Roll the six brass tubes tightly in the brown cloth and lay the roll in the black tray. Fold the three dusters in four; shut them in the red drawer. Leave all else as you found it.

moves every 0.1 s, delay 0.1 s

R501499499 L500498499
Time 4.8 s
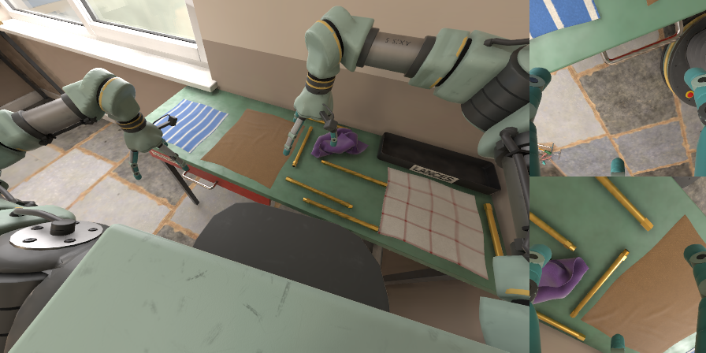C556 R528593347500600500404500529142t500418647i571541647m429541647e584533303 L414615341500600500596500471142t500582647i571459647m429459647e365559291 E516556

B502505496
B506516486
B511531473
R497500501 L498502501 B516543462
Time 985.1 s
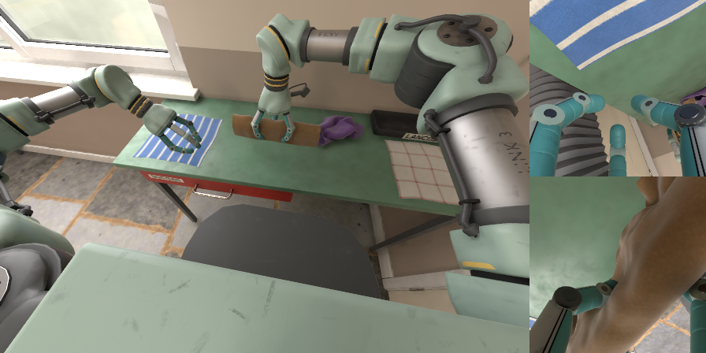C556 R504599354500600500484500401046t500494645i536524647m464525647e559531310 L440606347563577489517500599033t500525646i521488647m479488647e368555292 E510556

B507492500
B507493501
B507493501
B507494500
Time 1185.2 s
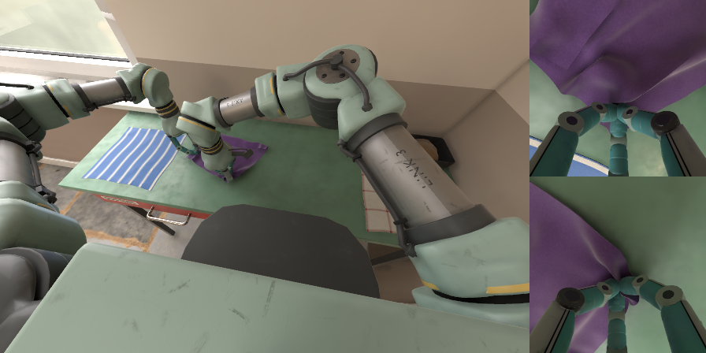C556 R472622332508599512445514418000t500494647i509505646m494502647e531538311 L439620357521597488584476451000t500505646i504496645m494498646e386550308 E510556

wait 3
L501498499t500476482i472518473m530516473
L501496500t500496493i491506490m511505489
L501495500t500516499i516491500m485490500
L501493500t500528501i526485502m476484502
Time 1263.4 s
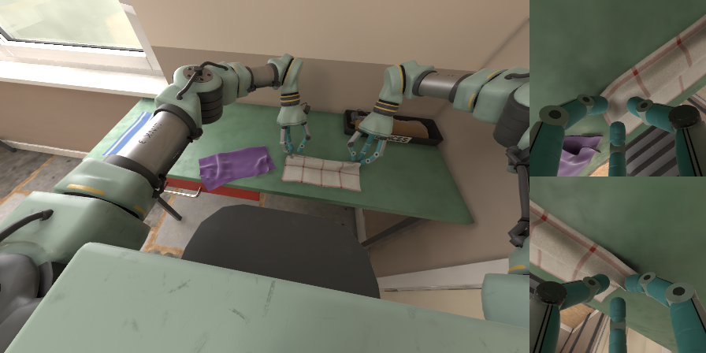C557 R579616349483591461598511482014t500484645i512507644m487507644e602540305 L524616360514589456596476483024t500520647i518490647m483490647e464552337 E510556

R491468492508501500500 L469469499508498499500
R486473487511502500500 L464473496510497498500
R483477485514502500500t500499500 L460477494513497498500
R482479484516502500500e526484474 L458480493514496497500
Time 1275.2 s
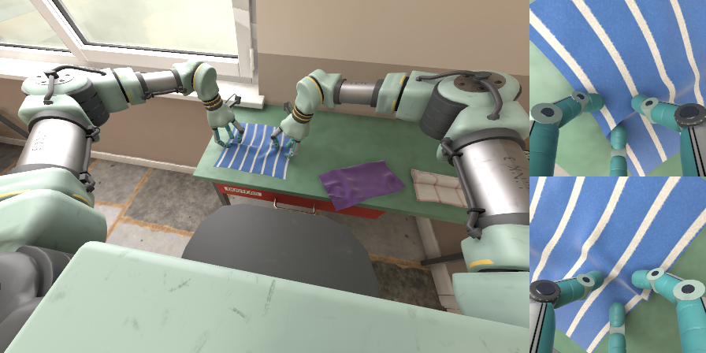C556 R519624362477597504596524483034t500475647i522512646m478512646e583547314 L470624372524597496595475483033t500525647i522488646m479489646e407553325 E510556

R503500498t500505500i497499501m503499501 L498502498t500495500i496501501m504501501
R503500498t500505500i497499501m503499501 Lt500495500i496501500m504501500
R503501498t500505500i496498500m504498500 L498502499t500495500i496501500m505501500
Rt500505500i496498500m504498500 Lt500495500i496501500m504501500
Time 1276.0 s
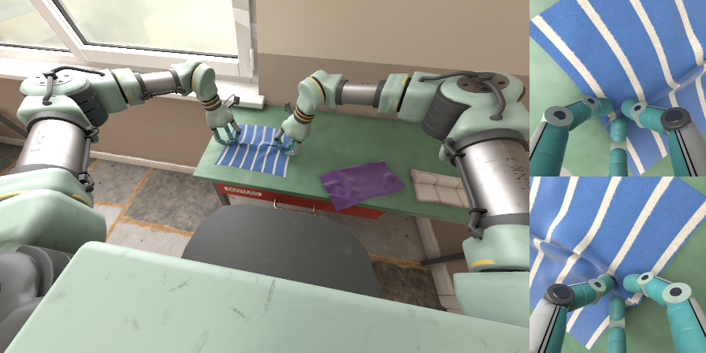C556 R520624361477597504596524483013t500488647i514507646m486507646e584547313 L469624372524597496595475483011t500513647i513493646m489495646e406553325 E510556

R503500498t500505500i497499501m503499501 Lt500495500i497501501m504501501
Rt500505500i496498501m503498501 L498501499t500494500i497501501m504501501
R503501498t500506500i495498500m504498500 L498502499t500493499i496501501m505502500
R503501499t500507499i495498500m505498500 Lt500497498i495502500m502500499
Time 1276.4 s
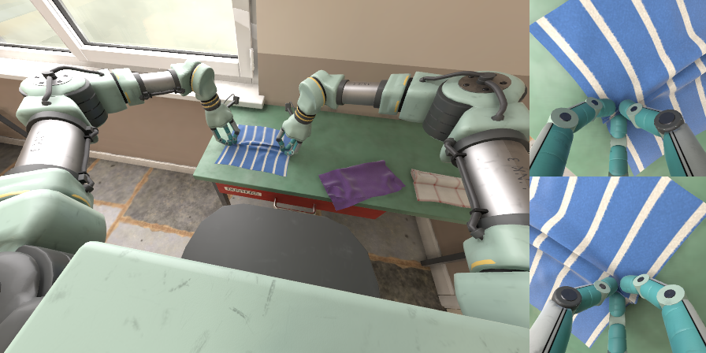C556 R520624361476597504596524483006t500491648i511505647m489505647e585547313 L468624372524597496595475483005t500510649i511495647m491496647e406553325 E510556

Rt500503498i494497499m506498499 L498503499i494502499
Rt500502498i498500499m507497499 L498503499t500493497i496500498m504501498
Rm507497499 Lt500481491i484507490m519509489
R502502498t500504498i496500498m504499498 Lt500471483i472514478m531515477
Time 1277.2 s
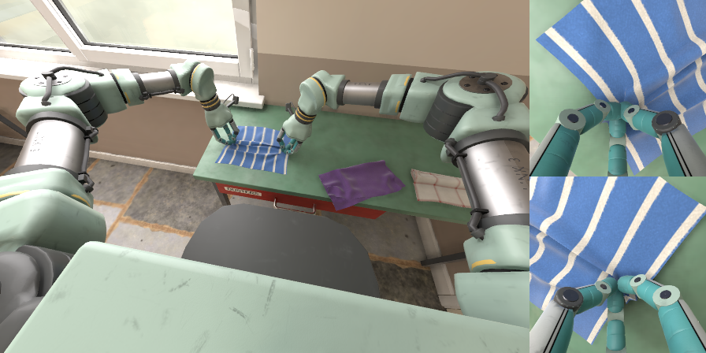C556 R521624361476597504596524483000t500492648i509503647m494500646e585547313 L468624372525597496595475483000t500507647i505501643m493496646e406553325 E510556

Ri463481466
hold
hold
Li470514472
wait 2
R502498499 L499499499
R502495499 L499496499
R502491499 L499492499
R502486499 L499487498
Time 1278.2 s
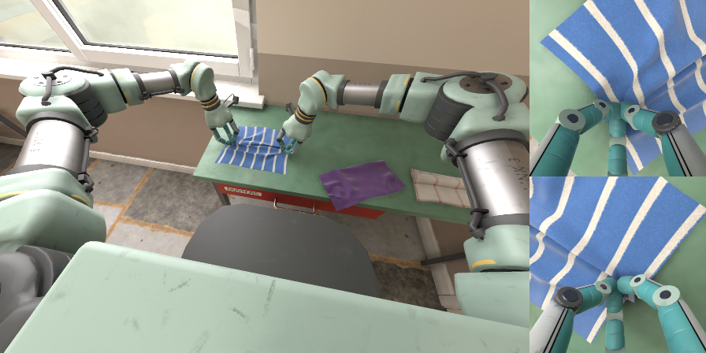C556 R521624361476597504596524483000t500492648i509503647m494499645e585547313 L468624372525597495595475483000t500508647i505501643m493496646e406553324 E510556

R502483499 L499484498
R502482499 L499482498
R500484499 L501484498m530517470
R500487499 L501487499
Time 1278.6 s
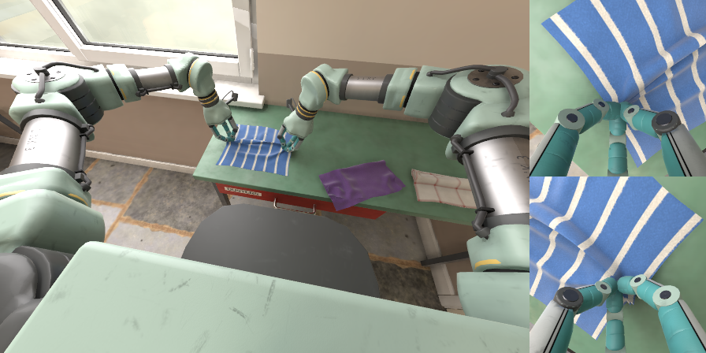C556 R519617363477597504595524482000t500492648i509503647m494499645e583541314 L466617374524597495595475482000t500507647i506501643m498499644e403548327 E510556

L501492499
L501495499
hold
hold
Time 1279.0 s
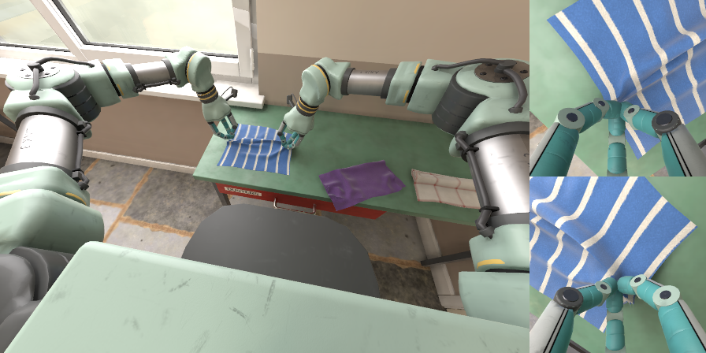C556 R519614363477597504595524482000t500492648i509503647m494499645e583539314 L466614374524597495595475482000t500507647i506501643m498498644e403546327 E510556

Lt500471479i471511475m527517473
Lt500477484i477508483m521514481
Lt500483489i484504490m514510488
Lt500490494i492500496m506506495
R502499498 L502498499t500496498i500496501m498501500
hold
Lm499502499
Lt500496497i499498500
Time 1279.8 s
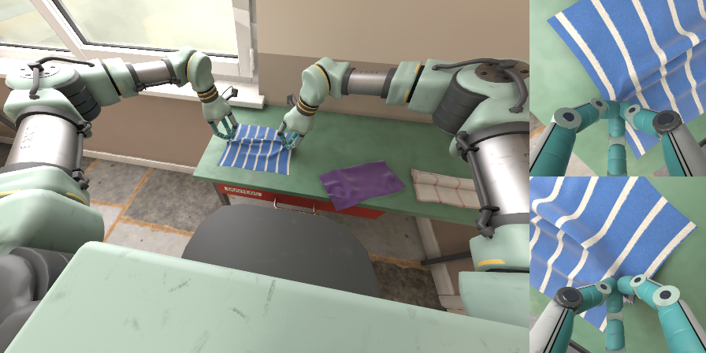C556 R519614363477597504595524482000t500492648i509503647m494499645e584539313 L466614374524597495595475482000t500508648i508498644m495496645e403546327 E510556

R501499499
hold
Lt500496498
Lt500499499i501498500m498501500
L501498498t500511501i510493502m487495502
Lt500524500i520487502m476489502
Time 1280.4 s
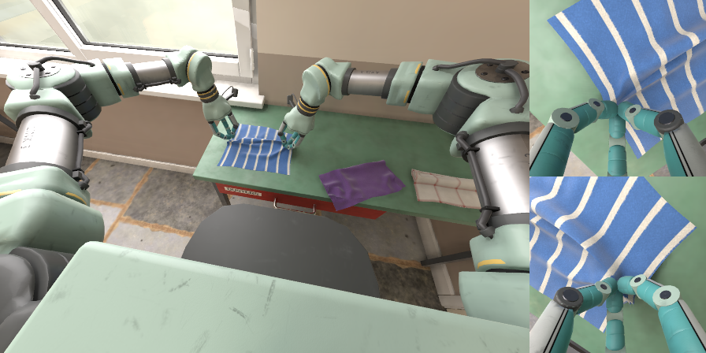C556 R519614363477597504595524482000t500492648i509503647m494499645e584540313 L466614374524597495595475482001t500509647i509496645m494496645e403546327 E510556

Lt500525500i522487502m475487502
Lt500519499i515491500
Lt500508500m492494500
Lt500503500i502498500
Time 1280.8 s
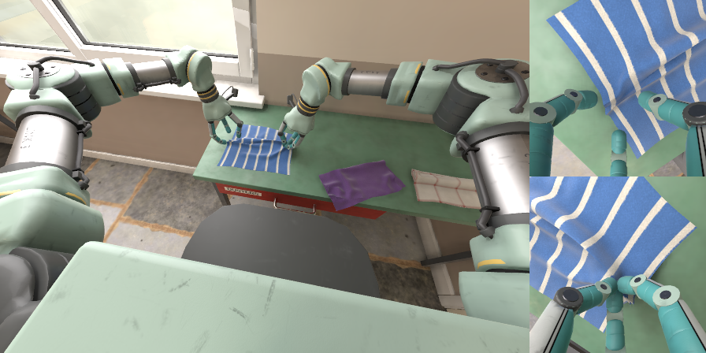C556 R519614363477597504595524482000t500492648i509503647m494499645e584540313 L466614374524597495595475482053t500535647i530483647m469484647e403546327 E510556

Lm500499500
R500500499 L501498499t500499500
L502497499m501500500
R500502499
L503496498i499501500m501500500
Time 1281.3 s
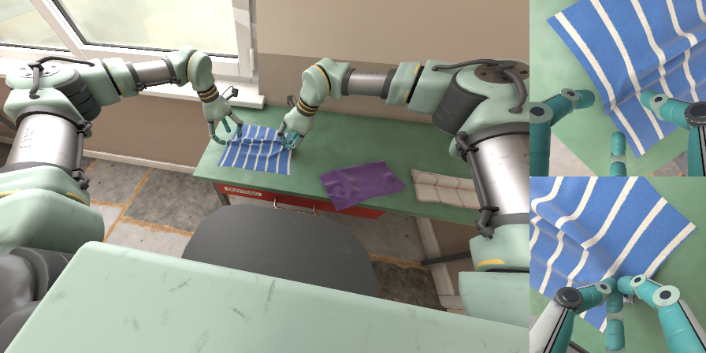C556 R519614363477597504595524482000t500492648i509503647m494499645e584540314 L467614374524597495595475482055t500535647i531482647m469482647e403546327 E510556

R501502498 L503496498
R501502498 L503496498
R501502498 L503496498
R501502499 L503496498
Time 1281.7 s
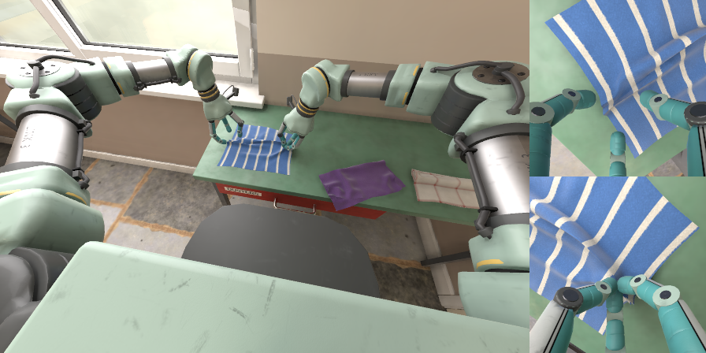C556 R519615363477597504595524482000t500492648i509503647m494499645e584540314 L467613374524597495595475482054t500535647i530483647m469482647e403546327 E510556

L503496498
R500501499 L503496499
R500501499 L503496499
R500502498 L502496499
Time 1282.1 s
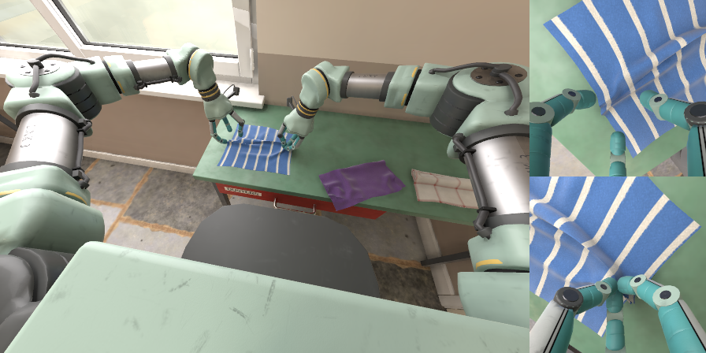C556 R519616363477597504595524482000t500492648i509503647m494499645e584541314 L468612374524597495595475482054t500535647i530483647m469482647e404545327 E510556

R501502499 L502496498
hold
R501500499 L502497498
hold
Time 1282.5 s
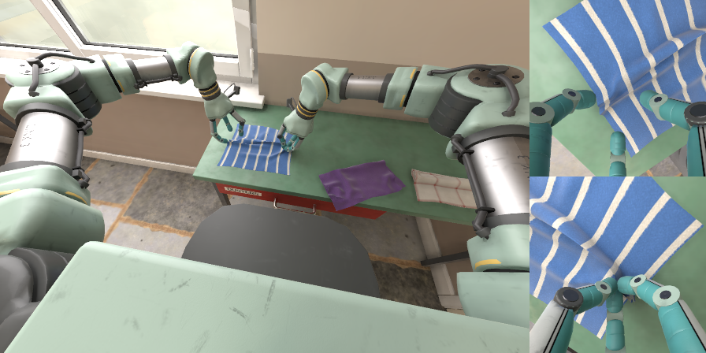C556 R519617363477597504595524482000t500492648i509503647m494499645e583541314 L468611374524597495595475482054t500535647i530483647m469482647e404545327 E510556

hold
hold
hold
hold
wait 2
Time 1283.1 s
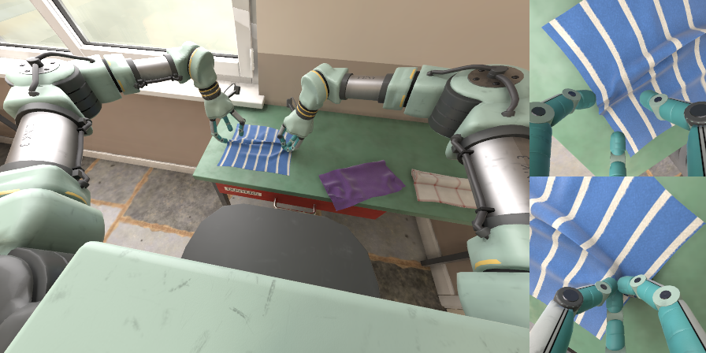C556 R519617363477597504595524482000t500492648i509503647m494499645e583542314 L469611374524597495595475482054t500535647i530483647m469482647e404545327 E510556

hold
hold
hold
hold
hold
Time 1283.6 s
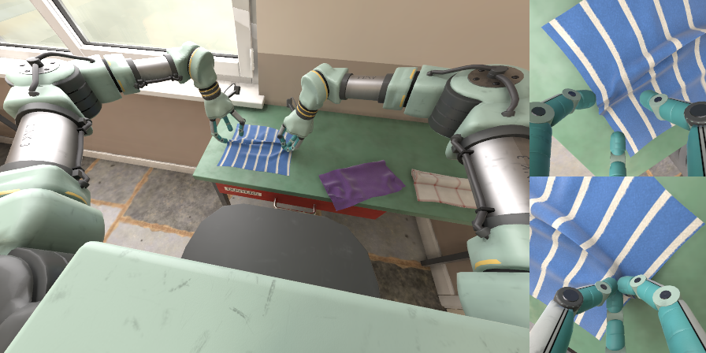C556 R519617363477597504595524482000t500492648i509503647m494499645e583542314 L469611374524597495595475482054t500535647i530483647m469482647e404545327 E510556

hold
hold
hold
hold
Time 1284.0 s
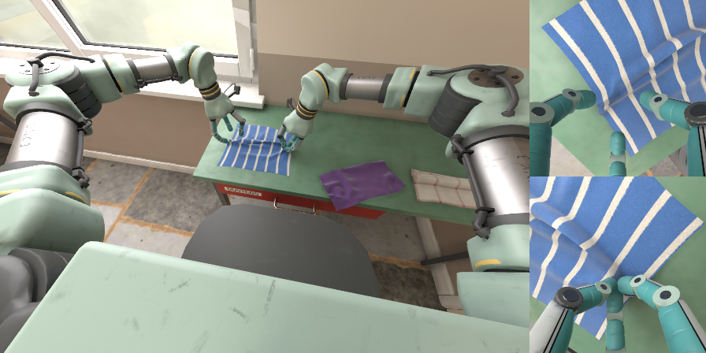C556 R519617363477597504595524482000t500492648i509503647m495499645e583542314 L469611374524597495595475482054t500535647i530483647m469482647e404545327 E510556

hold
hold
hold
hold
hold
hold
hold
hold
Rm533484469
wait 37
L502501499
L504503499
L507507498
L509509498
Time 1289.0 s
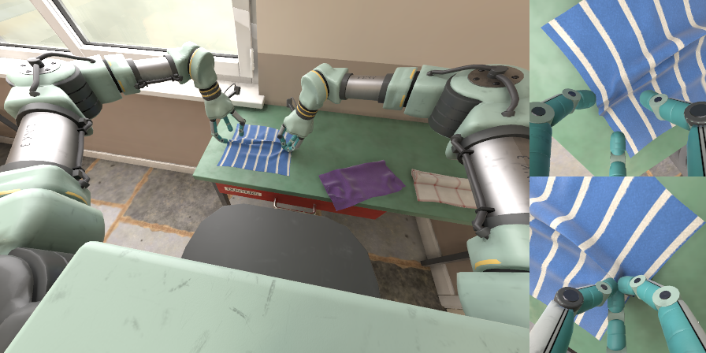C556 R519617363477597504595524482000t500493647i509504647m496500645e583542314 L469612374524597495595475482054t500535647i530483647m469482647e404545327 E510556

L511511497
L511512497
L509513498
L506514498
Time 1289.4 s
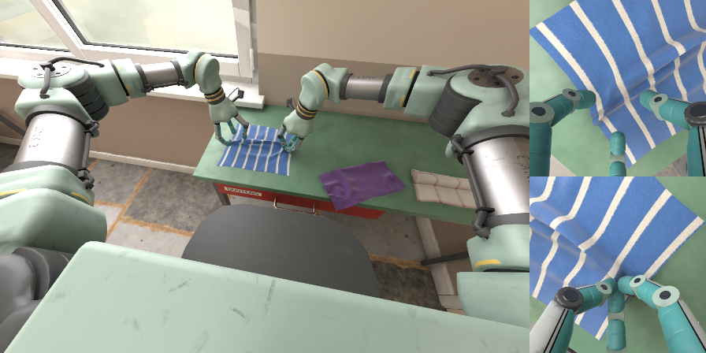C556 R519617363477597504595524482000t500493647i509504647m496500645e583542314 L472615373524597495595475482054t500535647i530483647m469482647e406547328 E510556

L503512499
L501510499
hold
hold
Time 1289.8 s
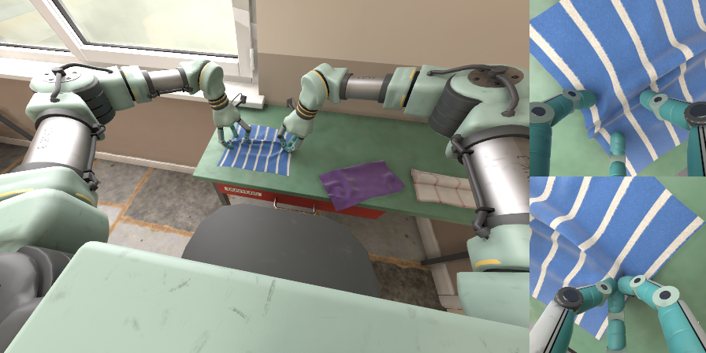C556 R519617363477597504595524482000t500493647i509504647m496501645e583542314 L473620373524597495595475482054t500535647i530483647m469482647e407550329 E510556

Lm501500500
hold
Li501499500m501499500
L501501498
Lt500494499i496502500m505501500
L500501498t500494500
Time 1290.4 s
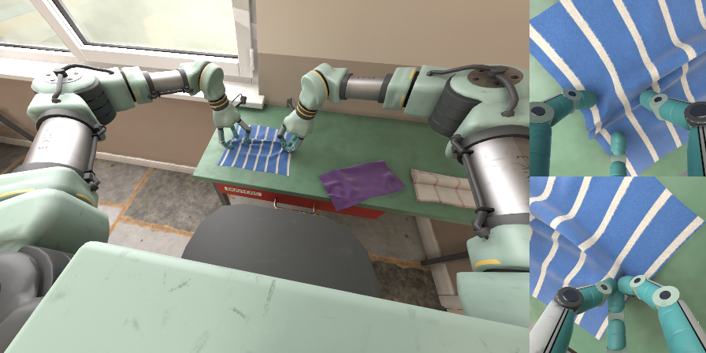C556 R521620361477597504596524483000t500493647i509504647m496501645e586545313 L475623371524597496595476483053t500535647i530483646m470483646e410553326 E510556

L499501499m504502501
L498501499t500495500i497501500m504502500
Lt500495500i497501501m504502501
L498501499t500495500i497501501m504502500
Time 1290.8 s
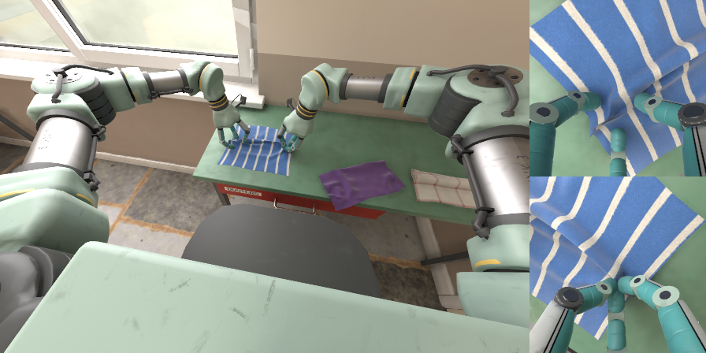C556 R521620361477597504596524483000t500493647i509504647m496501645e586545313 L474623371524597496595476483040t500528647i525486646m475487646e409553326 E510556

L498501499t500495500i497501501m504501500
L498501499t500495500i496501500m504502500
L498501499t500495500i496501500m504501500
L498501499t500495500i496501501m504501501
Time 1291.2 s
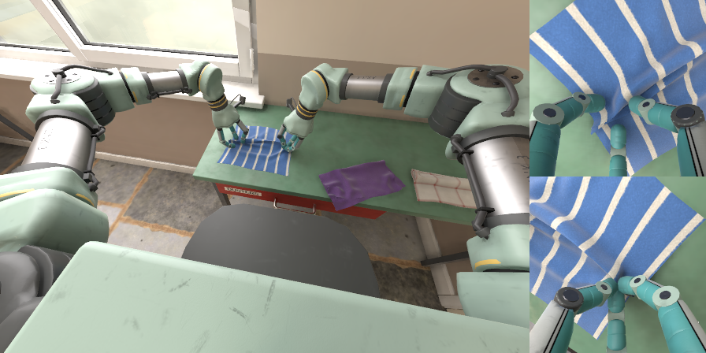C556 R521620361477597504596524483000t500493647i509504647m496501645e586545313 L474624371524597496595475483029t500521647i521489646m480489646e409553326 E510556

L498501499t500495500i497501501m504501501
L498501499t500495500i497501501m504501501
L498501499t500495500i496501500m504502500
L498501499t500495500i496501500m505502500
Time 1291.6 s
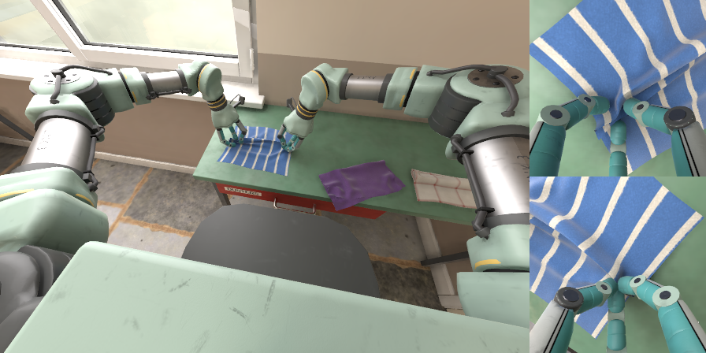C556 R521620361477597504596524483000t500493647i509504647m496501645e586545313 L473624372524597496595475483018t500515647i517491646m485492646e409553326 E510556

L498501499t500495500i496501500m504502500
L497501499t500495500i497501501m504501501
Lt500495500i497501501m504501501
L497501499t500495500i497501501m504501501
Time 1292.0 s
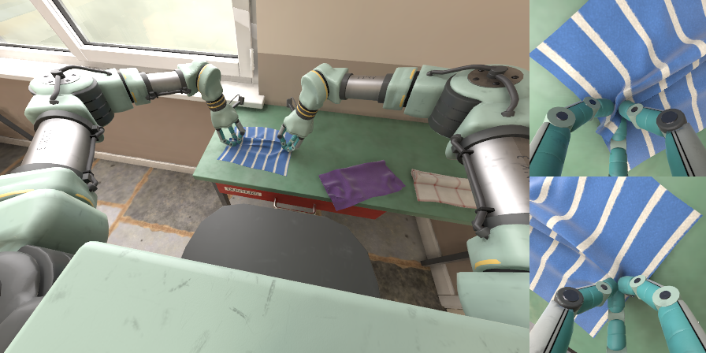C556 R521620361477597504596524483000t500493647i509504647m496501645e586545313 L473624372524597496595475483007t500510647i512494646m489495646e408554326 E510556

Lt500494499i496501500m505502500
L497502499t500492499i495502500m506502500
Lt500497498m502500499
Lt500490495i491504496m510504495
